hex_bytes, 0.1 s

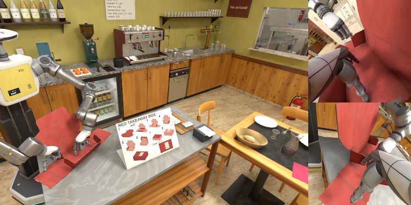R -596 861 760, -3 99 -10, 28 10 95, 73, tips 9 -10 133, 17 111 135, 7 47 80, -11 44 72. L -484 909 928, -2 100 -4, 43 4 90, 74, tips 8 14 131, 16 -105 136, 7 -47 80, -11 -44 71. Base. Camera 1723, 1 49 87, 100 -3 0

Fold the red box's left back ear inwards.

8238AC82E8017FF7EB4A580080080080080080080080080080080080080080080080080080050F800800800800800800800800800800800800800800800
